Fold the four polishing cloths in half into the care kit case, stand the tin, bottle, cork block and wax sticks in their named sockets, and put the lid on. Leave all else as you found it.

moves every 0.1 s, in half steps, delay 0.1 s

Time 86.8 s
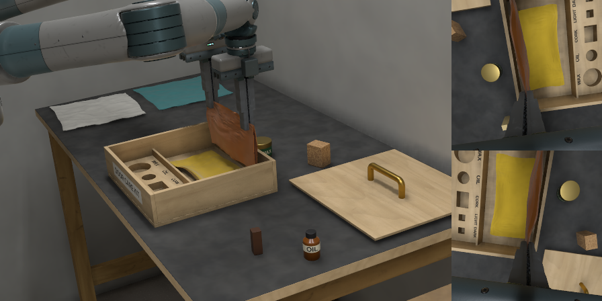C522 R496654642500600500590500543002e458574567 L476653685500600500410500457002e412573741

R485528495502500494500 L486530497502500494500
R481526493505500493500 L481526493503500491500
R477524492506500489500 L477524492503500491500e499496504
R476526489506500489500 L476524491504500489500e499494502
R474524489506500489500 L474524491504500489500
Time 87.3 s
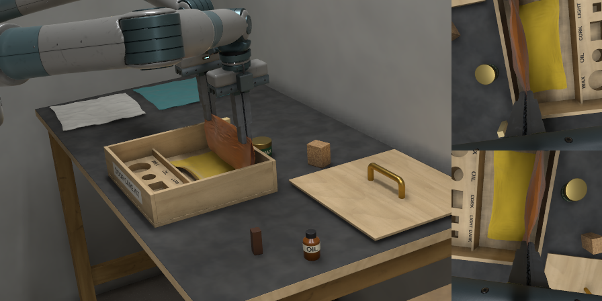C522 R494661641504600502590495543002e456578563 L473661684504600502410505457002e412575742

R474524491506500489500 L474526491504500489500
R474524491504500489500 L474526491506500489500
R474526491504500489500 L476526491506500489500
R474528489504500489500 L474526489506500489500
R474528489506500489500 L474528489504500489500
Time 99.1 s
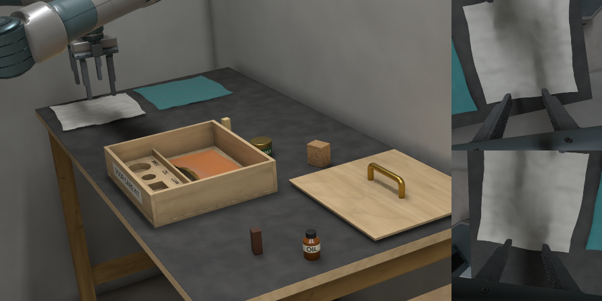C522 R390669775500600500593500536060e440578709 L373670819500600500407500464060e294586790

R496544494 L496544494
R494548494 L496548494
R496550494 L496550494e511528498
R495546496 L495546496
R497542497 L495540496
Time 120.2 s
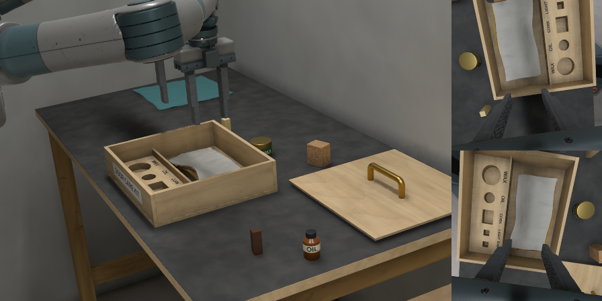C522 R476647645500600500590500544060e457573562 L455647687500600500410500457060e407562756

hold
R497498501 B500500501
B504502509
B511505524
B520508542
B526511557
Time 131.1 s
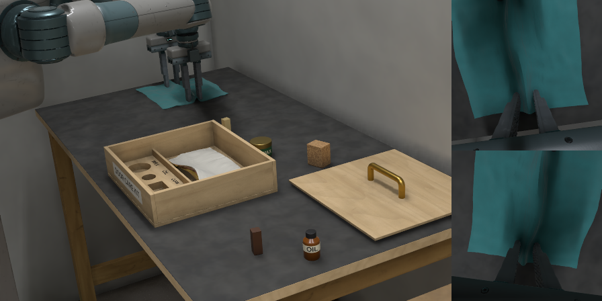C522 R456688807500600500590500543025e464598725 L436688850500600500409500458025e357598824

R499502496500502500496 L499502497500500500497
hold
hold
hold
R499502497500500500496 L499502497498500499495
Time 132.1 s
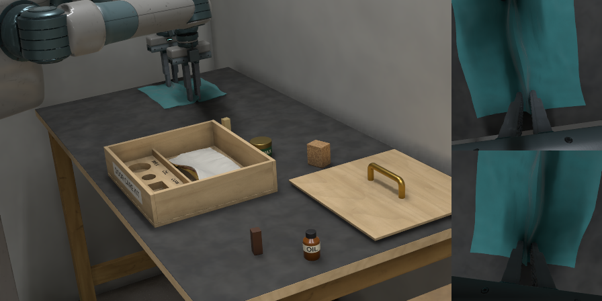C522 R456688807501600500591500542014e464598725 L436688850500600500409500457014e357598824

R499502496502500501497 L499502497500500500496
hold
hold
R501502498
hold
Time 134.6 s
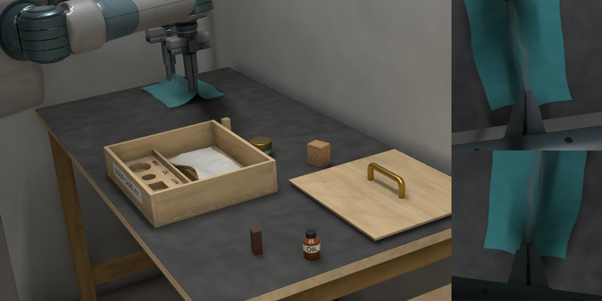C522 R456679807500600500591500542002e466592724 L436679849500600500409500458002e355593825

R501436498 L497436497
R499434496 L498432495
R498426495 L498428495
R496422492 L496422492
R497420490 L497420490e505458493
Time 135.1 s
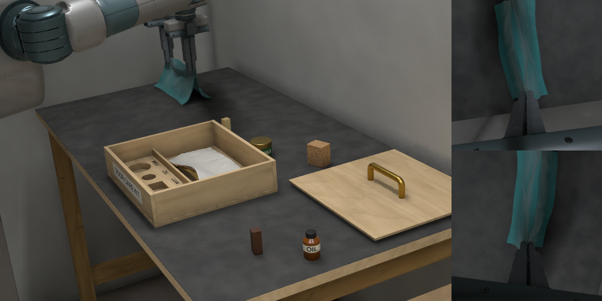C522 R456665807500600500591500542002e467584723 L436665850500600500410500457002e354585826

R498422489 L495420490
R496426488499498502500 L493426489
R495430485 L493430485499498502500
R494436476500494500500 L487436472499494502500
R493442459498492499500 L479442452500490500500
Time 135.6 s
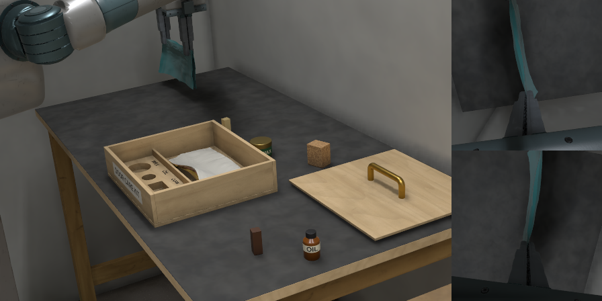C522 R455649805500600500590500543002e467575720 L435649848500600500410500457002e352575826

R491446437500486500500 L467446425500486500500e462458510
R488450421500480500500 L458450404500480500500e454456511
R485458412500478500500 L453458394499478502500e457458508
R484470414497478501500 L453468394497478501500e464468506
R485482423497480501500e530484447 L457482406497480501500e471476504
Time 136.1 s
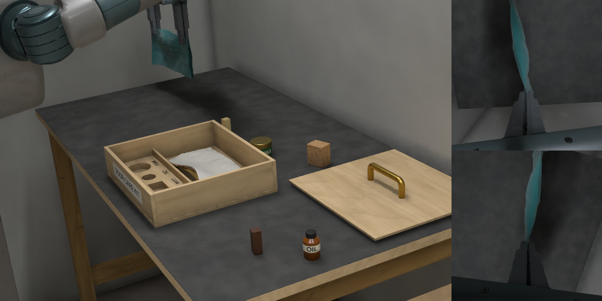C522 R453638793501600501585499553002e474567709 L429638833501600501415501447002e343565828

R484492431497482501500 L460492416497482501500
R482496438499484502500 L460496422497484501500
R479496439499484502500 L460496422497484501500
R478496441499484502500 L459494424500486500500
R480496444498486499500 L462496427500486500500e487484500
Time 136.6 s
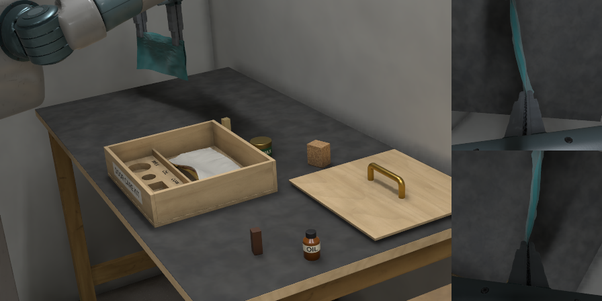C522 R450636778500600500577500563002e480564698 L420636814500600500423500437002e336561829

R480498448498488499500 L464498434500488500500e492484497
R483496453498488499500 L468498442497488501500
R484498460499490502500 L473498452497490501500
R487496470499492502500 L479498463497492501500
R492498480 L487498476
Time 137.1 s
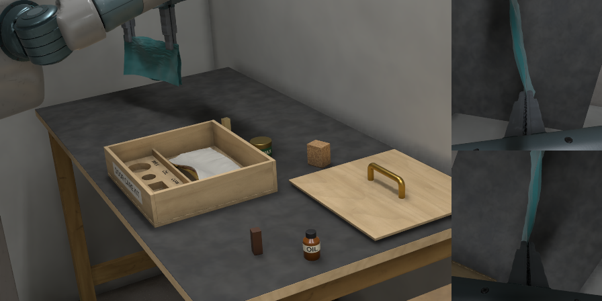C522 R446635767500600500571500571002e484563691 L413635801500600500429500430002e333557829

hold
hold
hold
hold
hold
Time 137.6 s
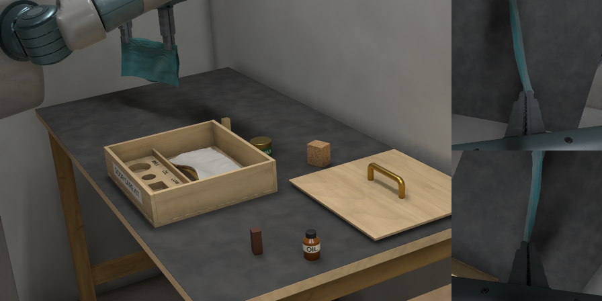C522 R446635765500600499570501572002e484563690 L411635798500600499430499428002e333557829

B500499499
B498494496
B495484490
B490473482
B486462475
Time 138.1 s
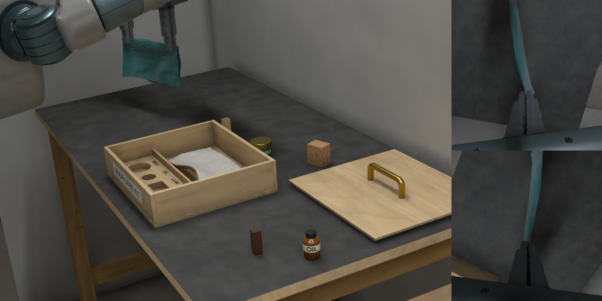C522 R447635763500600499571501571002e486563686 L413636796500600499429499429002e336557826

L505496487504500501500 B483453469
B480446464
R499498497 L499498497 B478441460
B476437457
R496498499501500498500 B476435456
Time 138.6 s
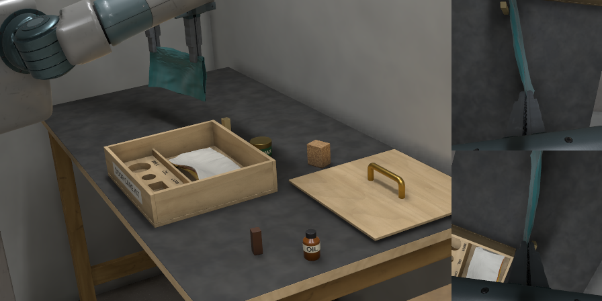C522 R468635724499600499578501562002e496563644 L438635761500600500422500438002e364556801

B475435456
B476437457
B477440459
B480445463
B483453468
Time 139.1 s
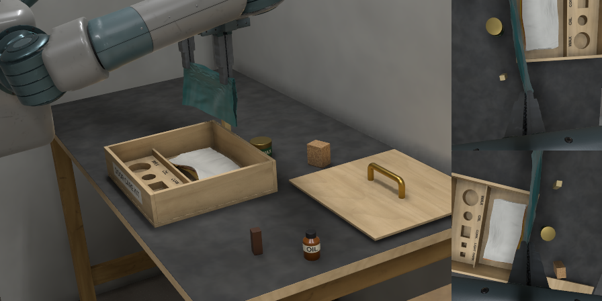C522 R487635670500600500587500550002e503563588 L463635712499600500413500450002e396556763

R496498505 B486462474
B490472480
B494482488
hold
hold
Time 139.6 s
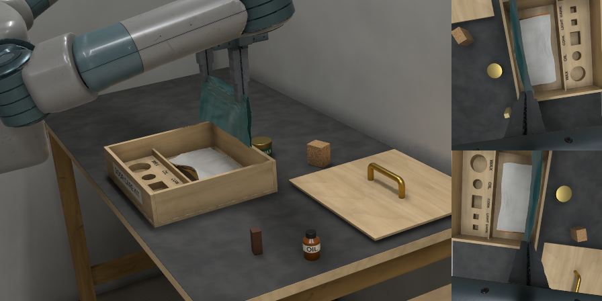C522 R494635640500600500591500542002e503563556 L474635683500600501409500458002e411557740

hold
hold
hold
hold
hold
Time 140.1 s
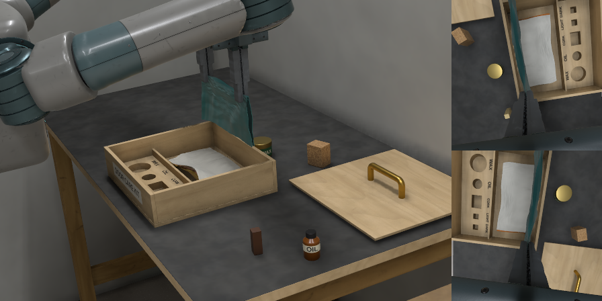C522 R494635641500600499591500542002e503563556 L474635684500600500409500458002e412556740

hold
hold
hold
hold
hold
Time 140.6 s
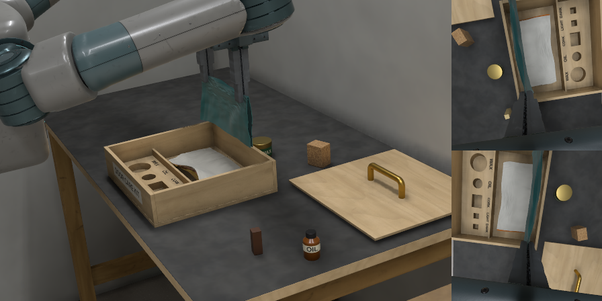C522 R494635640500600500591500542002e503563556 L474635683500600500409500458002e412556740

hold
hold
hold
hold
hold
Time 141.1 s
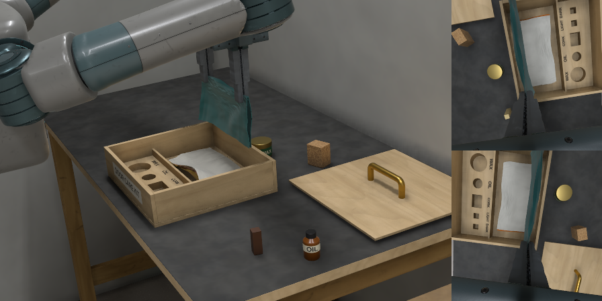C522 R494635640500600500591500542002e503563556 L474635683500600500409500458002e412556740

hold
hold
hold
hold
hold
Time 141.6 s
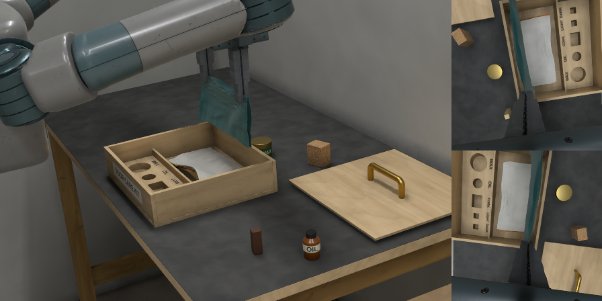C522 R494635640500600500591500542002e503563556 L474635683500600500409500458002e412556740

hold
hold
hold
hold
hold
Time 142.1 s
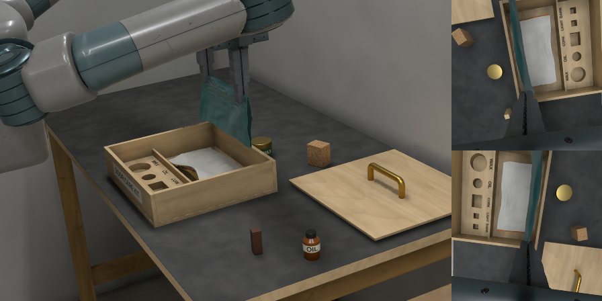C522 R494635640500600500591500542002e503563556 L474635683500600500409500458002e412556740

hold
hold
hold
hold
hold
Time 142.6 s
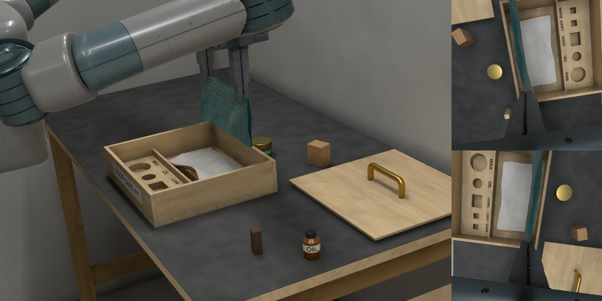C522 R494635640500600500591500542002e503563556 L474635683500600500409500458002e412556740

hold
R500510500 L500510500
R501524503 L501524503
R504540508500498500500 L502540507500498500500
R505548510 L503548510
R507554511 L503552510
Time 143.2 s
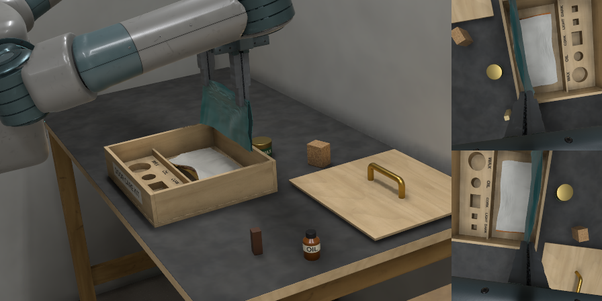C522 R495639641500600500591500542002e504565557 L474639684500600500409500458002e412559740

R506554508 L503554510
R504552506 L502552507501498498500
R502546505 L501548504e508526503
R497542501501498498500 L497542501e506520502
R494536498503498497500 L492536497501500496500
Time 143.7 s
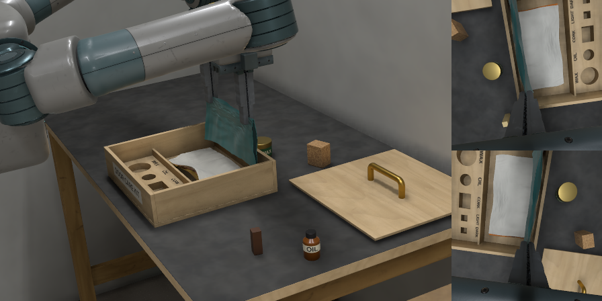C522 R496650643500600500590500543002e505572559 L475650686500600500410500456002e414565742

R487532493504498495500 L487532493502500494500
R483528490505500493500 L483528490503500491500
R479526488504500489500 L479524488506502489500
R476524489504500489500 L476524489506502489500
R474524489506500489500 L474524489506500489500
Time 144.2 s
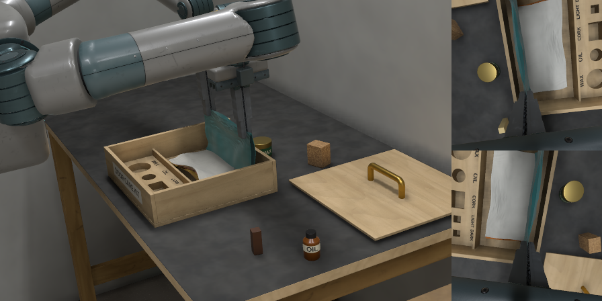C522 R494658642504600502590495544002e506575558 L473658685505600502410505456002e413568743

R475524487506502489500e501508498 L474526489504500489500
R475526487506502489500e501506496 L475526487504500489500
R475526487504500489500 L477526488506500489500
R475528487506500489500 L474528489506500489500
R475528487506500489500 L474528489506500489500
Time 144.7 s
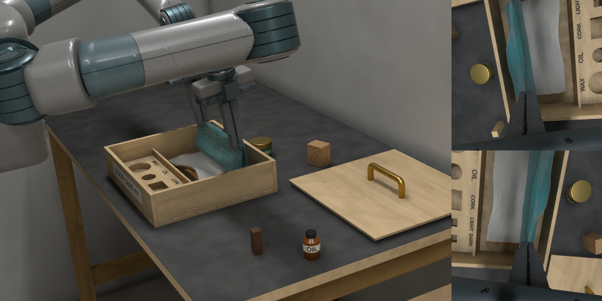C522 R489664640513599506589486543002e506577557 L468664682513599506411514457002e413570744

R475528487506500489500 L473528486504500489500
R473526486504500489500 L473526486506500489500
R472526488504500489500 L473526486505500491500
R472524488504500489500 L472524488505500491500
R472524488505500491500 L474522489506500489500e510516495
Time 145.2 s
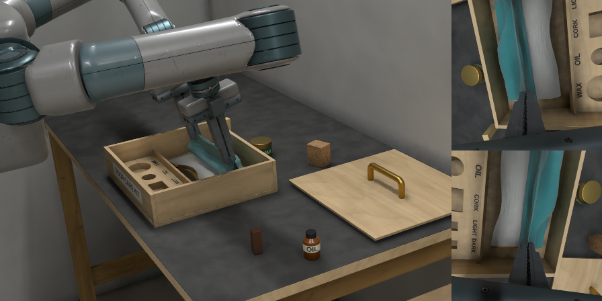C522 R484670637521597510588477542002e506580558 L463670680521597510412523458002e414574744

R473522486505500491500 L473522486504500489500
R473522486506500489500 L471522485506500489500
R471522485504500489500 L471522485506500489500
R471522485504500489500 L472520488506500489500
R475518487504500489500 L474520489506500489500
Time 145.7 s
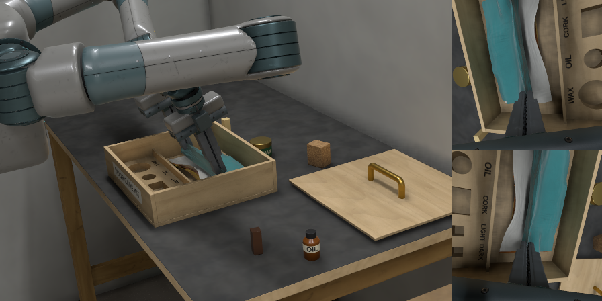C522 R478675634528595514586469541002e507585560 L457675677528595514414531459002e416578743

R479514488505500491500e500514513 L477516488503500492500
R482510491503500492500e499514515 L481512489503500492500
R487506493e502506507
R492504497501500498500e498510506
Re501498498
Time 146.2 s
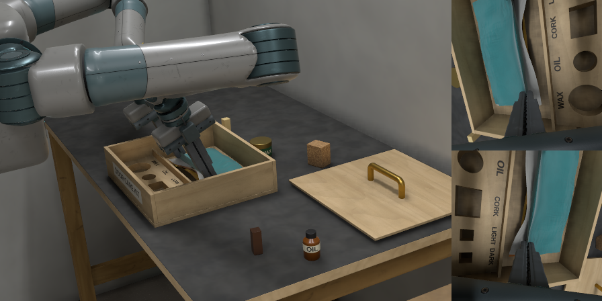C522 R474679632533593516583463541002e506589563 L453679675534593516417537459002e419584741

hold
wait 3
L498500499
R499500497
L497500501
hold
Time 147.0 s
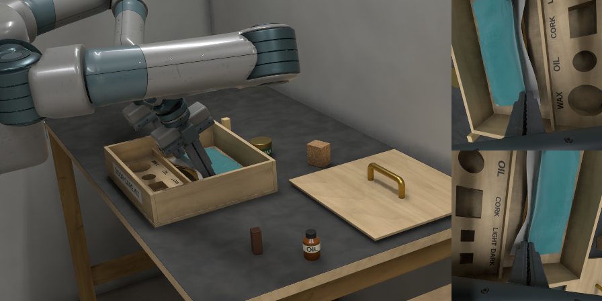C522 R474679632533593516584463540002e506589564 L453679675534593516417537459002e419584741

hold
hold
R498498499500500500510 L498500499502500501510
R498498499500500500506 L498500499502500501506
hold
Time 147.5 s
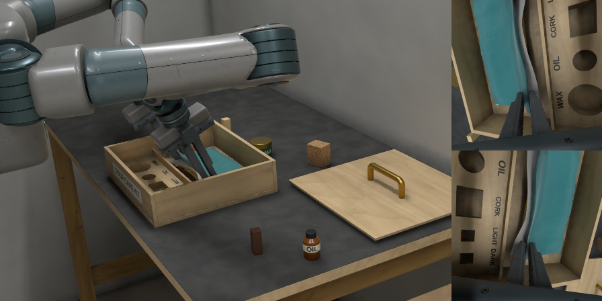C522 R474679632533593516584463541012e506589563 L453679675534593516417537460012e418584741

hold
R498498499501500498509 L499498497500500500509
hold
hold
R499498497500500500500
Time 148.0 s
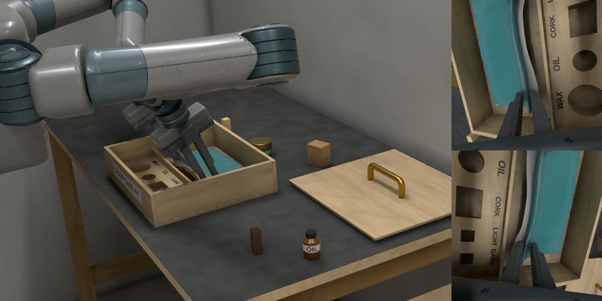C522 R474679632534593516583462540016e506589564 L453679675533593516416537460016e419584741

L498496499
R495494496 L494492498
R491486497 L491486497
R487480493 L486480493
R486474493500500500503 L486474493500500500503
R486470493 L486470493
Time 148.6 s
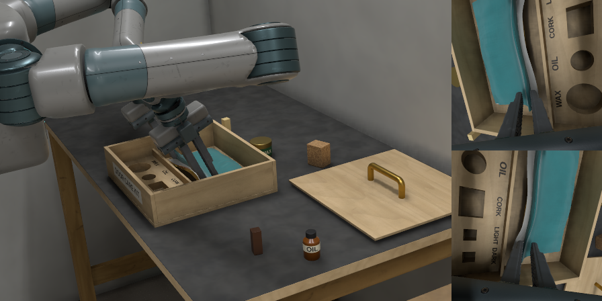C522 R473677632534593516583462540016e506588564 L452678675534593516416537460016e419583741

R489466496499500502503 L491464495499500502504
R492460497496500505500 L494460498499500504500
R496454501495500509504 L496454501495500509504e478450509
R497448501493500513500 L495450502493500513500
R499446504492500516504 L497446503492500516504
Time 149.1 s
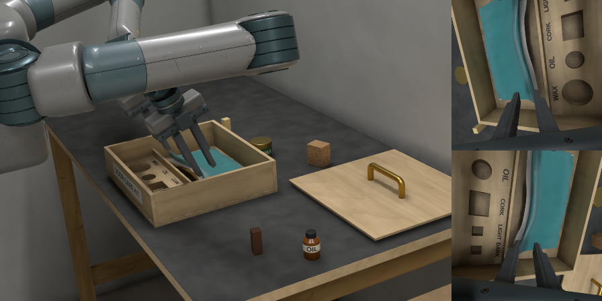C522 R471670631531594515584465541026e506583563 L450670674532594515416535459026e417577741

R499446502491500518500e495450477 L499446502491500518500
R504448501491500520510 L504448501491500520515
R510452497491500520500 L511452504491500520500
R520456490491500520510 L521456507491500520515
R531458484491500520500 L532456511491500520500
